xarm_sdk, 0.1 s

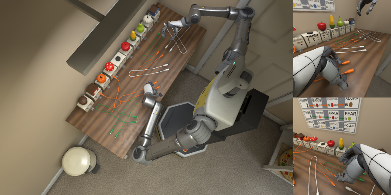R 518 -332 203, 0 54 -84, 100 0 0, 40, tips 14 23 134, 25 79 135, 6 79 135, -11 80 131. L 428 -2 33, -30 -46 -84, -83 55 0, 23, tips 15 -23 122, 17 -78 123, 7 -47 80, -11 -43 71. Base. Camera 302 523 1513, 9 -28 -96, -87 -49 6
right.set_servo_cartesian([518.4, -332.3, 202.7, -179.9, -32.9, 90.2])
right.set_gripper_position(324)
right.move_thumb(14.0, 22.9, 134.2)
right.move_index(24.7, 78.6, 135.2)
right.move_middle(6.5, 78.8, 135.2)
right.move_ring(-11.3, 79.7, 131.4)
left.set_servo_cartesian([427.8, -1.7, 32.7, -179.7, -32.9, -123.6])
left.set_gripper_position(192)
left.move_thumb(15.2, -23.1, 122.0)
left.move_index(16.9, -78.0, 123.2)
left.move_middle(7.1, -47.4, 79.9)
left.move_ring(-10.8, -43.3, 71.2)
base.move(0.0, 0.0, 0.0)

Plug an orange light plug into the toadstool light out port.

right.set_servo_cartesian([518.4, -332.6, 202.7, -179.9, -32.9, 90.2])
right.move_thumb(13.9, 23.2, 134.2)
right.move_index(24.7, 78.7, 135.2)
right.move_middle(6.5, 79.2, 135.2)
right.move_ring(-11.3, 79.5, 131.4)
left.set_servo_cartesian([420.5, -19.9, 22.9, -179.8, -32.9, -123.0])
left.set_gripper_position(86)
left.move_thumb(16.2, -33.1, 122.0)
left.move_index(17.9, -69.0, 123.2)
left.move_middle(7.2, -47.3, 79.3)
left.move_ring(-10.8, -43.5, 71.0)
